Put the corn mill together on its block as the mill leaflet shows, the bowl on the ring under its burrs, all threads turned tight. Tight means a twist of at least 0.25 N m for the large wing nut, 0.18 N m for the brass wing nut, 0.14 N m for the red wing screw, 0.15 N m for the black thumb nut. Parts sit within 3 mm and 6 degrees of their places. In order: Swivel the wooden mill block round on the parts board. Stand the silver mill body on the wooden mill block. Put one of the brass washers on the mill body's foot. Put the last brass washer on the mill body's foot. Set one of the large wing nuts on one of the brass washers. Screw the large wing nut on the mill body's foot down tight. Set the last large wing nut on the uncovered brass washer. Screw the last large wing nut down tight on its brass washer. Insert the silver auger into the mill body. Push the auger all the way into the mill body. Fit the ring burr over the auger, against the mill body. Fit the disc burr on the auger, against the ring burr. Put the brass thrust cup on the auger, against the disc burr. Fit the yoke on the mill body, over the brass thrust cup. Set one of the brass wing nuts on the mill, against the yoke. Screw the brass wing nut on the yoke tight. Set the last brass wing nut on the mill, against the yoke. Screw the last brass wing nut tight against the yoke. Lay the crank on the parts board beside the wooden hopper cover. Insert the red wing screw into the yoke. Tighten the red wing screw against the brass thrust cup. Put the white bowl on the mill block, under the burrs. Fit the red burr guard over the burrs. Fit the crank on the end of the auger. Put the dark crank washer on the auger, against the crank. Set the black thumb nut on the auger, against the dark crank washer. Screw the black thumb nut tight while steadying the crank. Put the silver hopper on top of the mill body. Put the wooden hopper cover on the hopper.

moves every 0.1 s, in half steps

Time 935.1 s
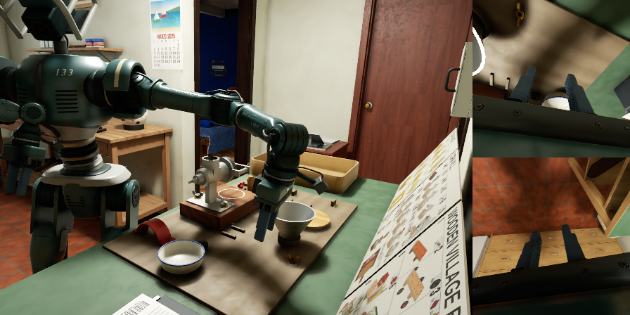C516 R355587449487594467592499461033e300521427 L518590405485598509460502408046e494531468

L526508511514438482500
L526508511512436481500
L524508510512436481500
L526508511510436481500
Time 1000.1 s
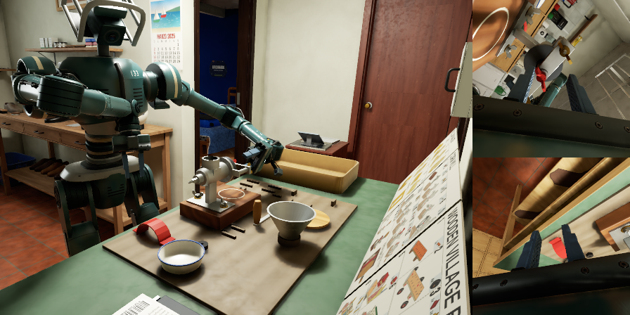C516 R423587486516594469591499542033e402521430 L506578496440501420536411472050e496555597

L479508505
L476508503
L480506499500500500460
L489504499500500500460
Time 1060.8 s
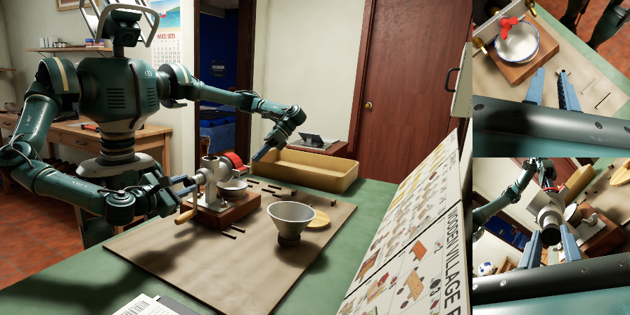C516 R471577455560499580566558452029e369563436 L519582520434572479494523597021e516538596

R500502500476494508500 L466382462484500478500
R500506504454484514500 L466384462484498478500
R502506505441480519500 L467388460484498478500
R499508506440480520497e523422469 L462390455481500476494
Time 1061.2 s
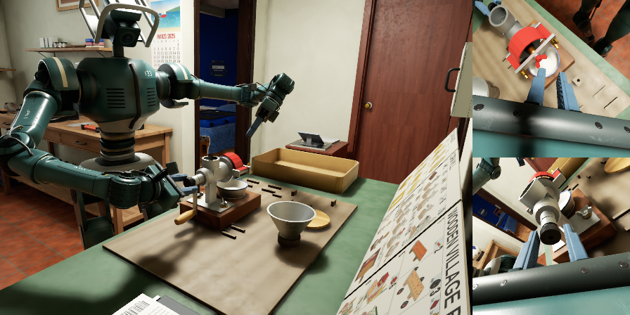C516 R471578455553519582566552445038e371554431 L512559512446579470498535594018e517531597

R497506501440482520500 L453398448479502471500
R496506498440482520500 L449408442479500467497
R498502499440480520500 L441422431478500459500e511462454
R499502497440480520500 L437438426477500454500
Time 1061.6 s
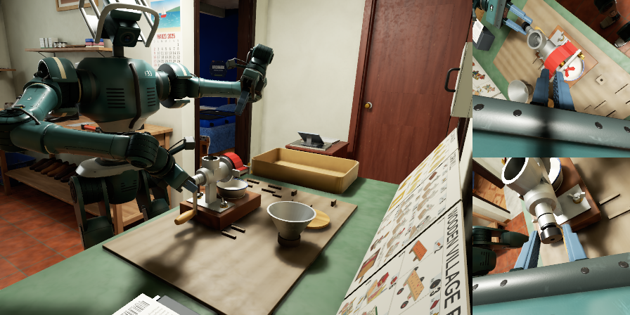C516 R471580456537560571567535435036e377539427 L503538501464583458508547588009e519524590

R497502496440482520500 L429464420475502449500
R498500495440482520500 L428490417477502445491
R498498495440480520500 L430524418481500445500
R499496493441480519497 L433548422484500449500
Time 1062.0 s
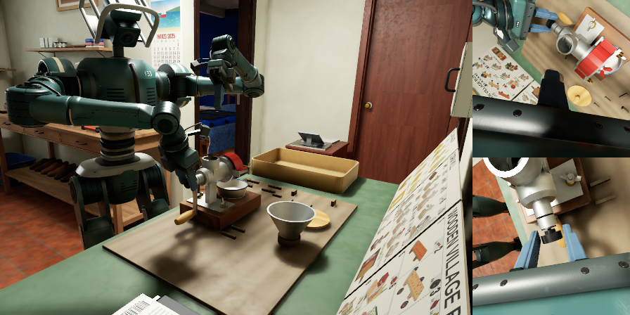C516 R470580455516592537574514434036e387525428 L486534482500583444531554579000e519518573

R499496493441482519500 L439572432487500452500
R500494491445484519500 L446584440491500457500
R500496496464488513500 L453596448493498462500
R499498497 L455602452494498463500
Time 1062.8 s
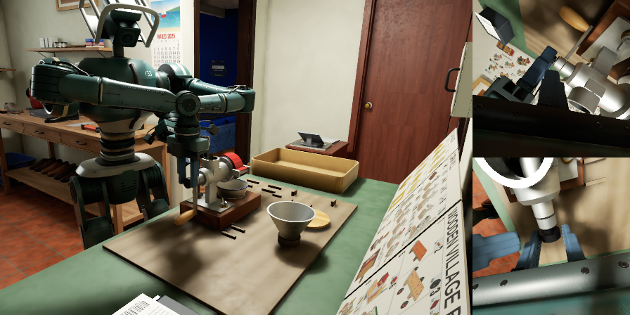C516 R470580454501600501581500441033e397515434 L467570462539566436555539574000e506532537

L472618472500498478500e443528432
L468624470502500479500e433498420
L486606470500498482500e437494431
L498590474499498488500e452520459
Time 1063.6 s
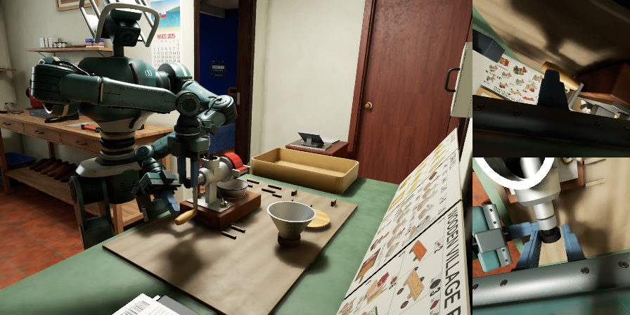C516 R470580454501600501581500441033e397515434 L461603453553556436560529575000e490538521

L503502499
R497498505 L505504496
R493502510 L508506493
R494522508 L508508493
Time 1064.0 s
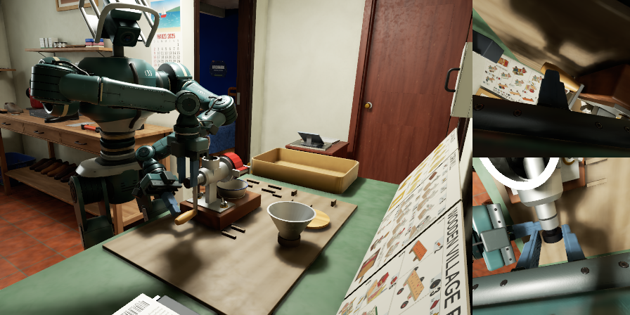C516 R470580455501600501581500441034e397515433 L462604453552557436560529575000e491538521

R496548503 L509510491
R496566503 L508510493
R497564501 L508510493
R504542497
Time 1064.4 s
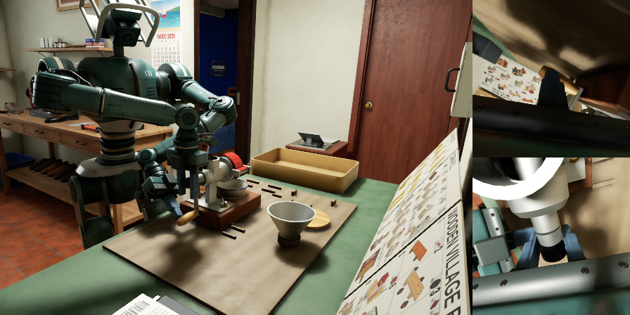C516 R470590455502600501580499441034e398520433 L464606451553557436560528575000e491539521

R511514492 L502502496
R512478490
R506452497
R504436497 L500500500
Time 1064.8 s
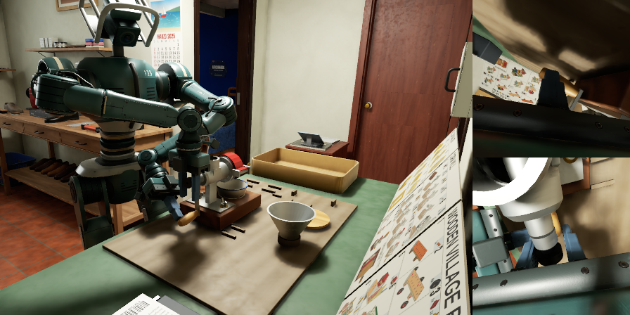C516 R471590454501600502581500441034e399520434 L464606451553557436560528575000e490539521

R503438499
R495460504
R486486509
R489520508
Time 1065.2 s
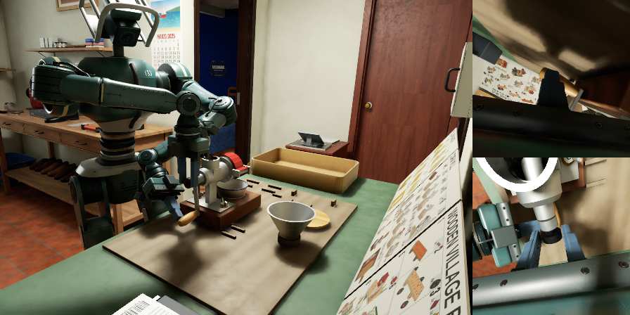C516 R470580455501600501581500441033e397516433 L464606451552557436560529575000e490539521

R494546503
R496564503e505524503
R497564501
R505542496
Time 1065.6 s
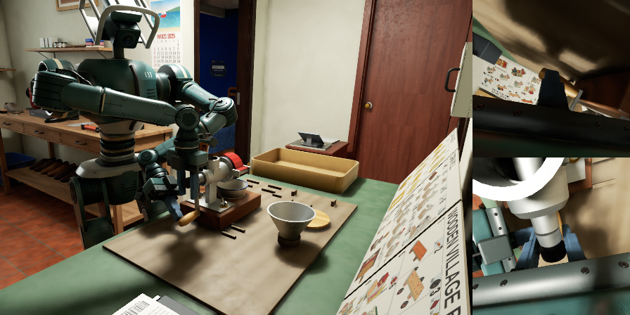C516 R470589455502600501580499441034e398520434 L464606451552557436560529575000e491540521

R512512490
R512478490
R506452497
R505436496
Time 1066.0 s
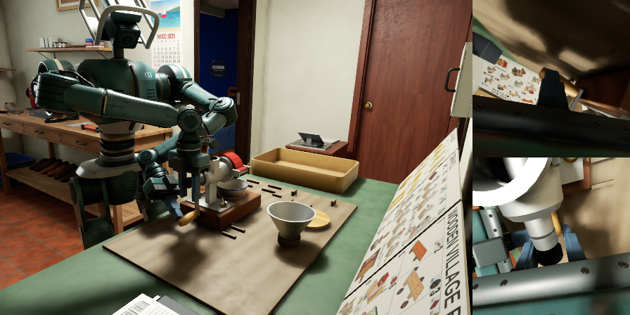C516 R471588454501600502581500441034e399519434 L464606451553557436560529575000e491539521

R504438497
R496460503
R488486510
R489520508
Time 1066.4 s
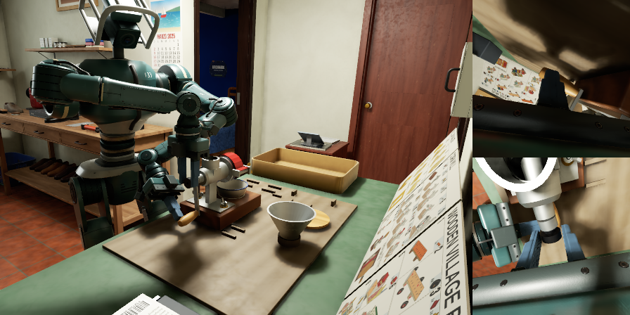C516 R470580455501600501581500441033e397515434 L464606451552557436560529575000e491539521

R494546503
R496562503
R497562501
R505542496
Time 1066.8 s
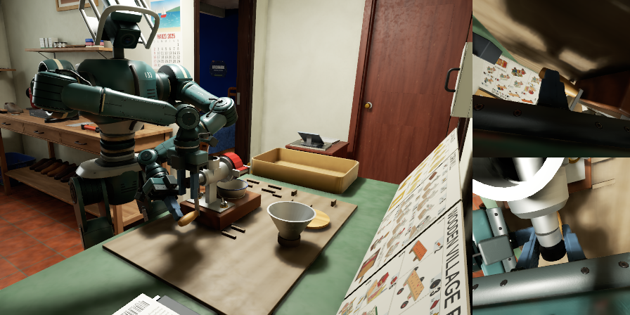C516 R470589455502600501580499441034e398520434 L464606451552557436560529575000e491539521

R512514490
R514478491
R506452497
R506434497
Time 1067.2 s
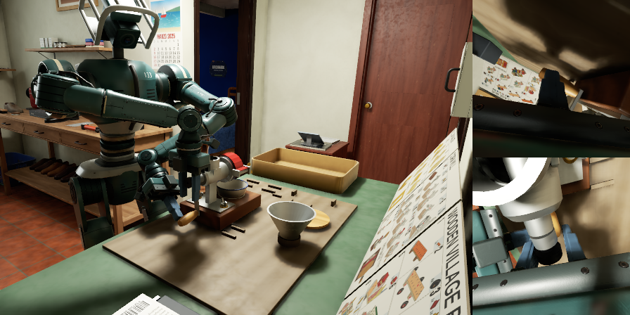C516 R471588454501600502581500441034e399520434 L464606451552557436560528575000e491539521

R504438497
R496458503
R489484508
R488522510
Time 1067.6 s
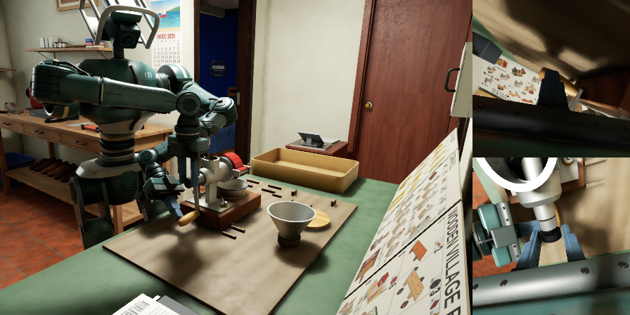C516 R470580454501600501581500441033e397515434 L464606451552557436560529575000e491539521

R494548503
R495564502
R497562501
R505540496
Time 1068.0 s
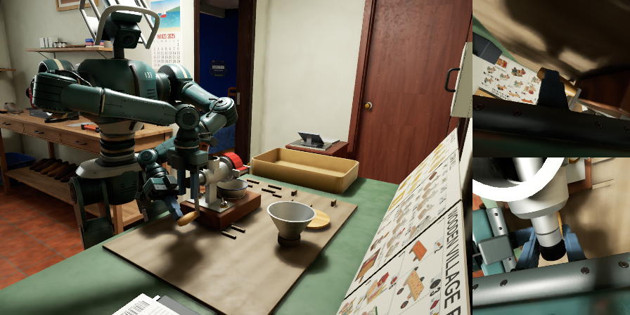C516 R470590455501600502580500441034e398521434 L464606451552557436560529575000e491539521

R512512490
R512478490
R506452497
R506436497e498460499
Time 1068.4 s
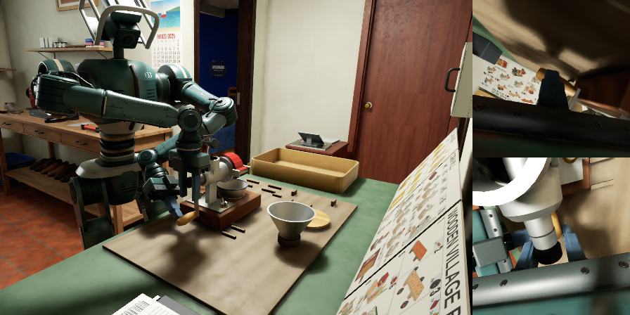C516 R471588454501600502581500441034e399520434 L464606451552557436560529575000e491539521

R504436497
R496456503
R489488508
R489522508
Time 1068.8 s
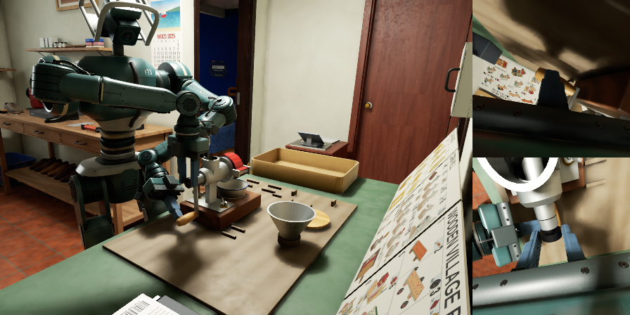C516 R470580455501600501581500441033e397515433 L464606451552557436560529575000e490538521

R494546503
R496564503
R497564501
R505542496
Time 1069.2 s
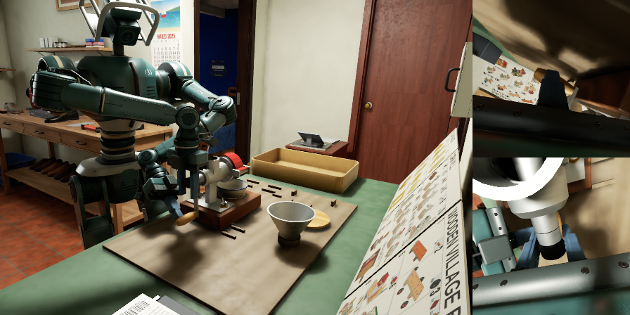C516 R470588455502600501580499440034e398520433 L464606451552557436560529575000e490538521

R511518492
R513480493
R506452497
R505434496
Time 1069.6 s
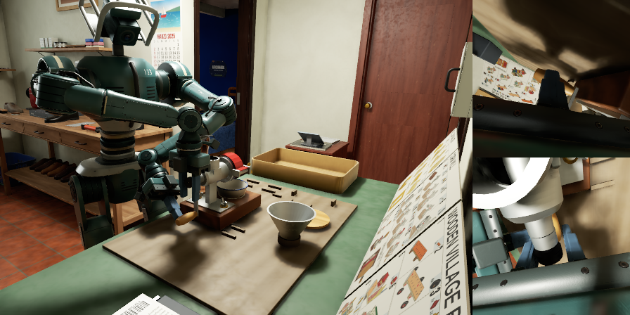C516 R471588454501600502581500441034e399520434 L464606451552557436560529575000e490538521

R502434496
R494456503
R488486510
R488522510
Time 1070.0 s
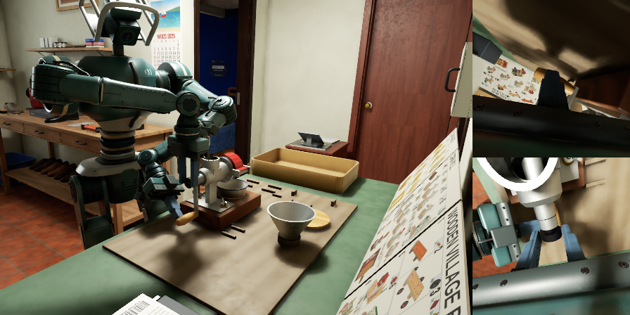C516 R470580455501600501581500441033e397515433 L464606451552557436560529575000e490538521

R495548504
R496564503
R496564503
R504546497
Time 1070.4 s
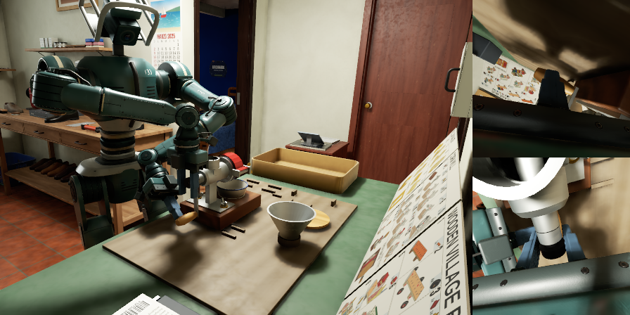C516 R470588455502600501580499440034e398520433 L464606451552557436560529575000e490538521

R511520492
R511482492
R505452496
R504434497
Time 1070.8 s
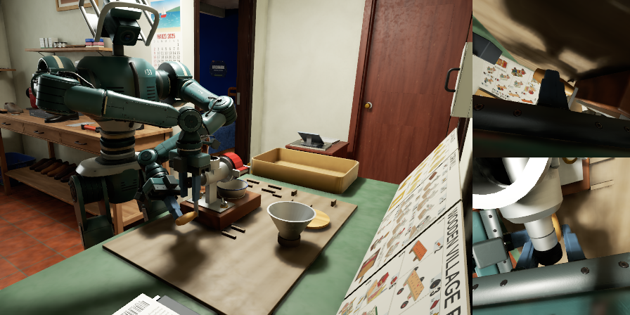C516 R471590454501600502581500441034e399520434 L464606451552557436560529575000e490538521

R504436497
R504458497
R502482496
hold
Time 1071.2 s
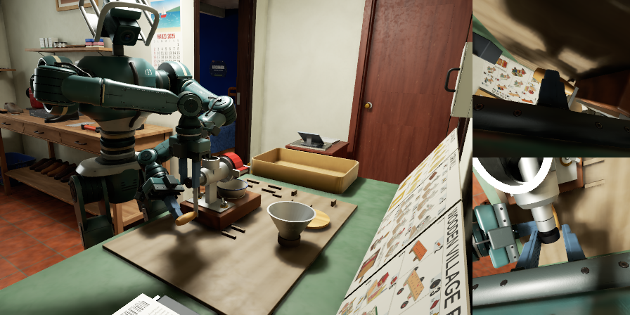C516 R471580454501600502581500441034e398516434 L464606451552557436560529575000e490538521

hold
R494496503
R486502510
R487524511
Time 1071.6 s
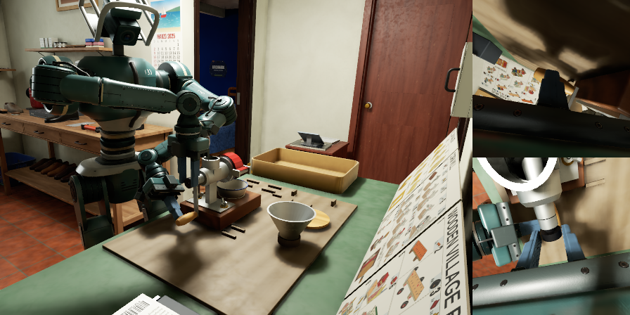C516 R470580455502600501581500441034e397515433 L464606451552557436560529575000e490538521

R495550506
R495568504
R496568503
R501548498
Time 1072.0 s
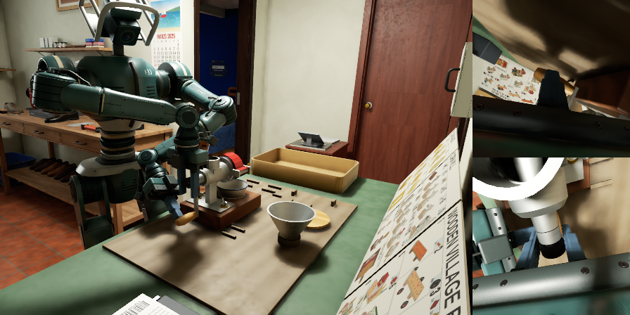C516 R470589455502600501580499440034e398520433 L464606451552557436560529575000e490538521

R510520494
R511482492
R506452497
R504436497
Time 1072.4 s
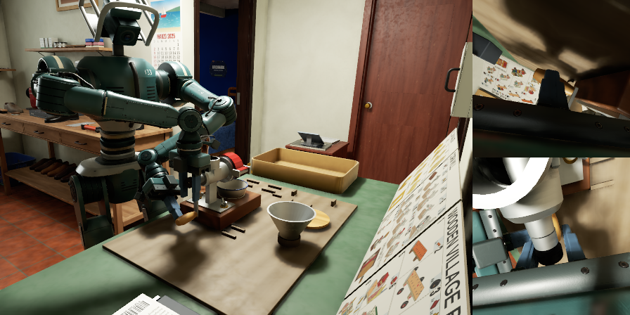C516 R471588454501600502581500441034e399520434 L464606451552557436560529575000e490538521

R501436498500500500509
R497456501
R495482504504500497500
R496502507518496482500
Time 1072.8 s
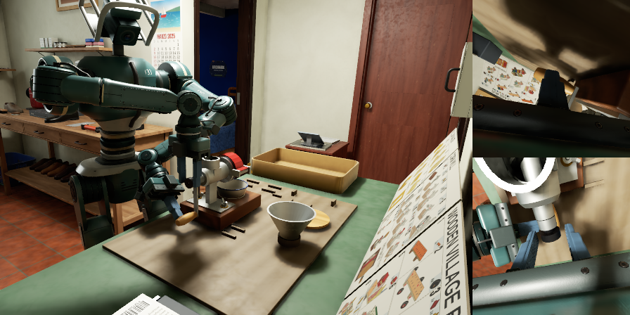C516 R471580454501600502581500441043e397516433 L464606451552557436560529575000e490538521

R502506505534492466500
R504506502543490457500
R504504505544490455500
R506502505544490455500
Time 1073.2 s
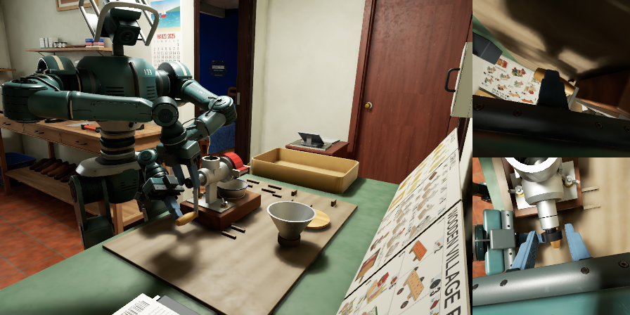C516 R471580455524594525583494445043e382526427 L464606451552557436560529575000e490538521

R504502505544490455500
R503500504544490455500
R501498503544490455500
R502498501544490455500
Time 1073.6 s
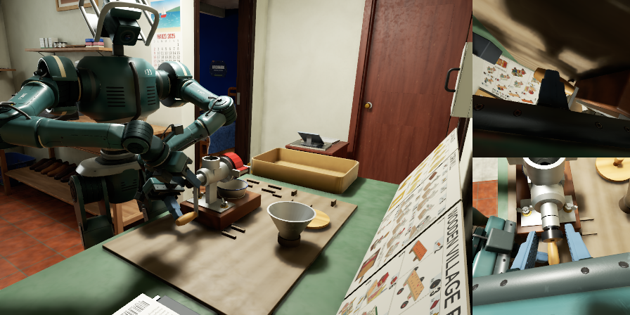C516 R472580456548569553583483447043e369541426 L464606451552557436560529575000e490538521

R502498501544490455500
R499496502544488455500
R499494502542488454500
R498494499542490454500
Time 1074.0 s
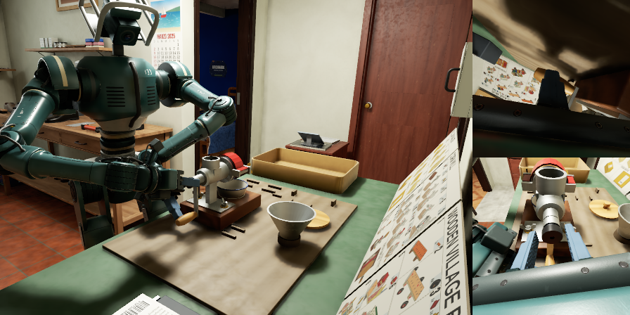C516 R472578455560532574580473446043e366557433 L464606451552557436560529575000e490538521

R496494500540490458500
R496496500526494471500
hold
hold
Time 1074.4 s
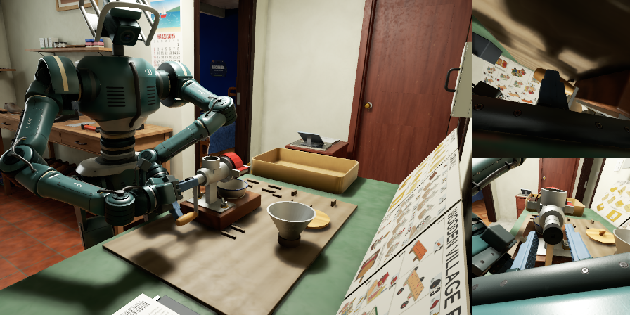C516 R471578454560499580575466443043e370566439 L464606451552557436560529575000e490538521

hold
hold
hold
R502500501
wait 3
R504500500500498500500
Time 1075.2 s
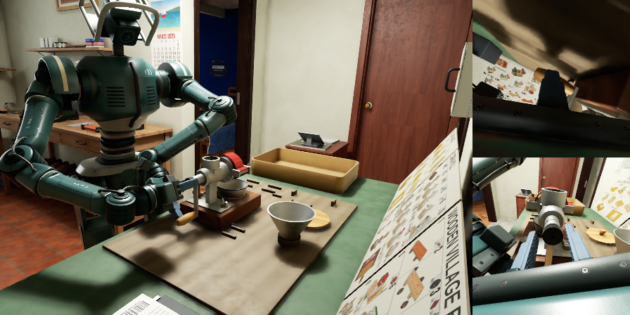C516 R472578455560499580575466443043e370566439 L464606451552557436560529575000e490538521

R506502501500498500460
R506502501500500500460
R502500501500500500461
hold
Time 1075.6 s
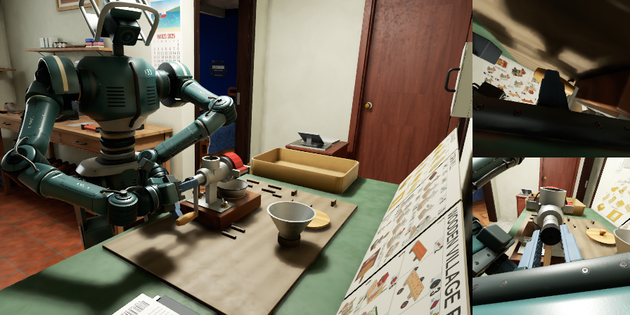C516 R472578455559499580575466444029e371566439 L464606451552557436560529575000e490538521

R500500500504500505500
R500500500518500525500
R500500500536500548500e498486490
R500500500545500562500
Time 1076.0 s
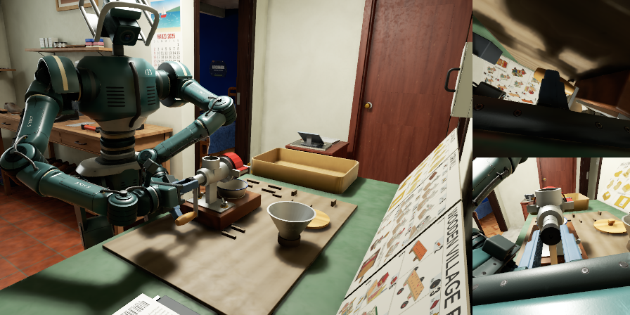C516 R472578455559499580580493441028e371564438 L464606451552557436560529575000e490538521

R500500500549500566500
R500500500549500566500
R500500500550500564500
R500502500550502564500
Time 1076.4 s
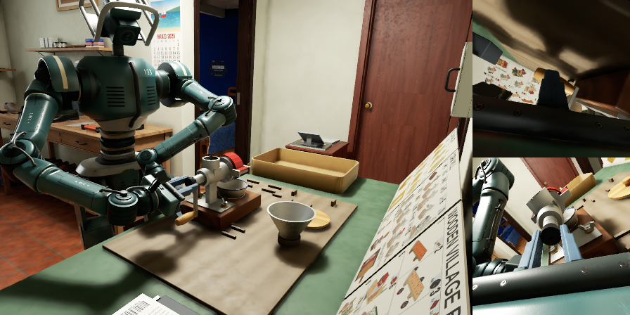C516 R472578455559499580574541446028e371562436 L463606451552557436560529575000e490538521

R500502500546500563500
R500502500531500541500
R501502498513500518500
hold
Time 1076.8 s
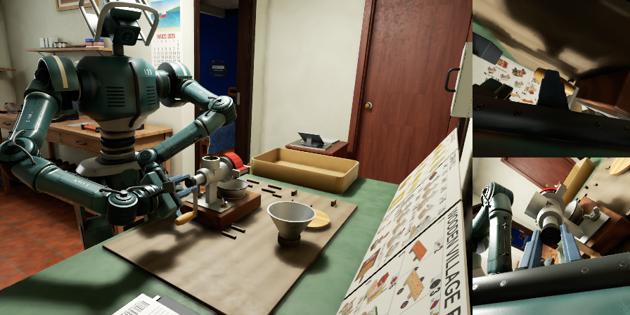C516 R472578455560499580558570458028e371560435 L463606451552557436560529575000e490538521

hold
R501502498503500504516
hold
hold
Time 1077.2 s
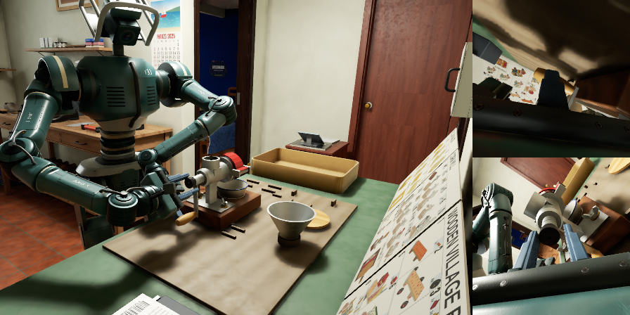C516 R472578455560499580557571459043e371560435 L464606451552557436560529575000e490538521

hold
R498498499 L499498502
R488500485 L494488508
R477500470 L487478516
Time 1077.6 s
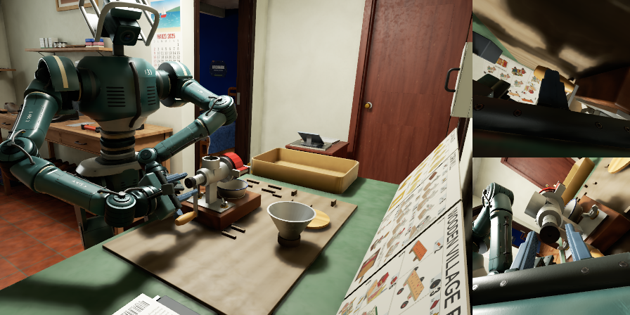C516 R471578453560499580557571459044e370560435 L463605452552557436560529575000e490538521

R471500460e487488491 L484472518e497474492
R474500464e489488490 L484472517e493464487
R483500476 L490482511e493470487
Le497490496
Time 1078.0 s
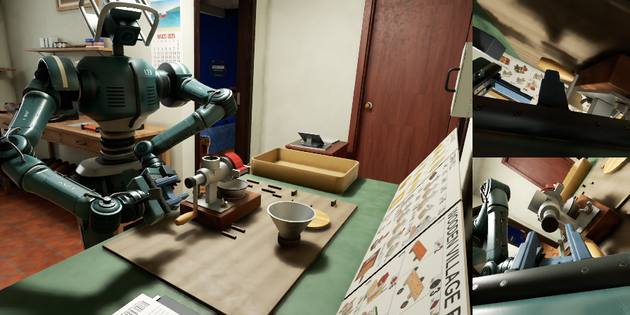C516 R466578447560499580557571459044e368558433 L461600455552556436560529575000e490532519

hold
hold
hold
hold
L500478500
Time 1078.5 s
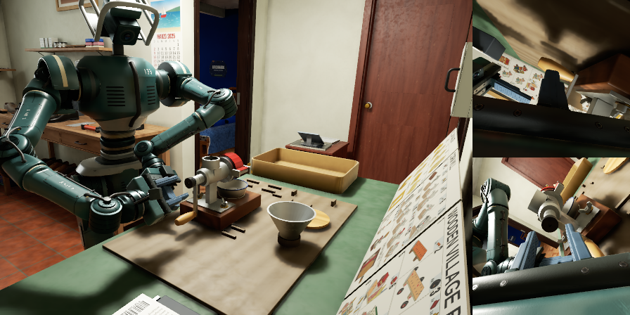C516 R466578447560499580557571459044e368558433 L461600455553557436560529575000e490532519

L500456500
L500440500
L500440500
L500460500
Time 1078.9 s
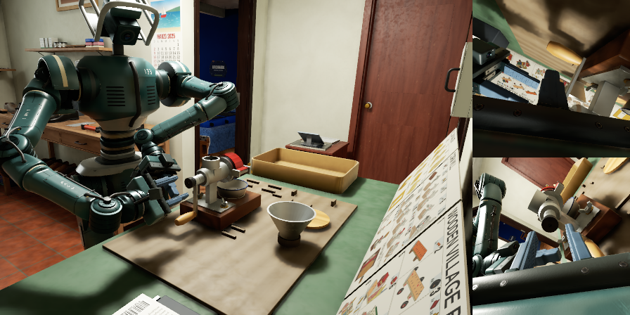C516 R466578447560499580557571459044e368558433 L461589455552557436560529575000e492525520

hold
hold
hold
L515454501500500504510
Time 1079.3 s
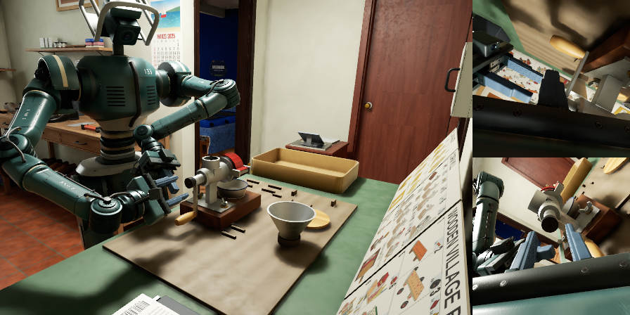C516 R466578447560499580557571459044e368558433 L461587455552557436560529575000e492524520

L533406501500498509507
L542382502500498513500
L541382503500500513500
L542384502500500513500
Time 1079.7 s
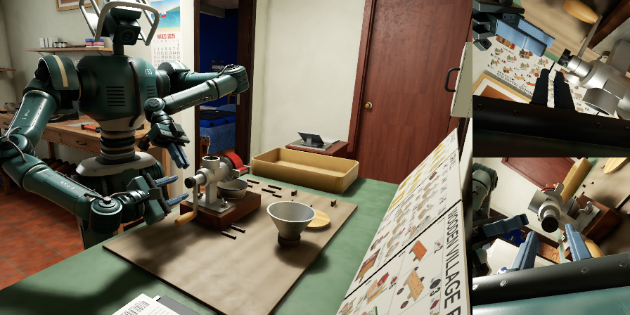C516 R466578447560499580557571459044e368558433 L468566455548561437557533575010e501511530

L542386502500498513500
L548390503501498516500
L557396503500498518510
L566400503501498521500
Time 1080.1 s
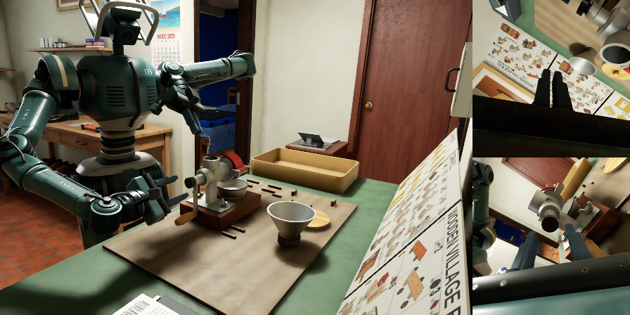C516 R466578447560499580557571459044e368558433 L478543455541566437552540576010e508500543

L574406505501498523509
L585420506502496526500
L593438508502494530506
L602466508503494533500
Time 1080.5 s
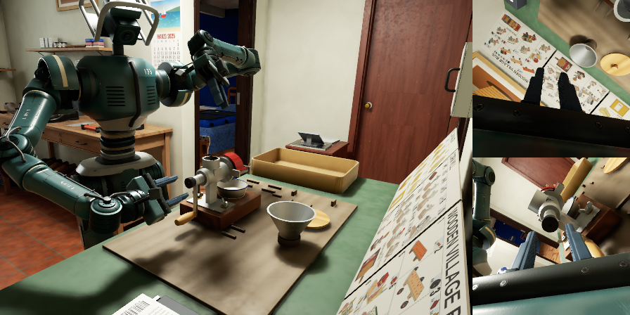C516 R466578447560499580557571459044e368558433 L495526456530574439541547578025e512497556

L606498508505494534503
L604534509506494532500
R500500500 L596560507505494530500
L584582508505494525500
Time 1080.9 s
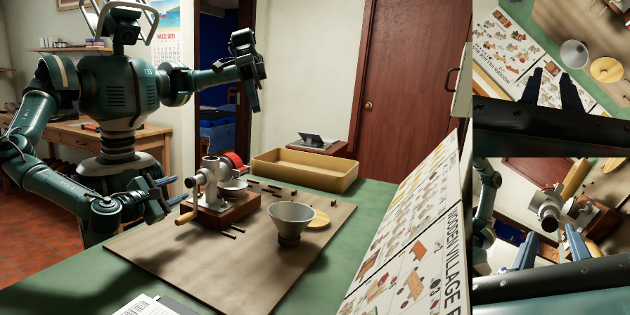C516 R466578447560499580557571459044e368558433 L514529458515581443528552581028e516505561

L575596508506494523500
L563606506506496519500
L555608504505496516500
L547614504504496513500
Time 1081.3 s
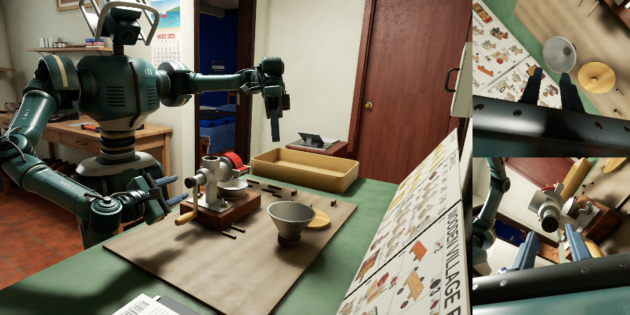C516 R466578447560499580557571459044e368558433 L530552459503585447516552584028e517516562

L543616504504496513500
L540616505502496513500
L538614502503496511500
L525600491503498508500
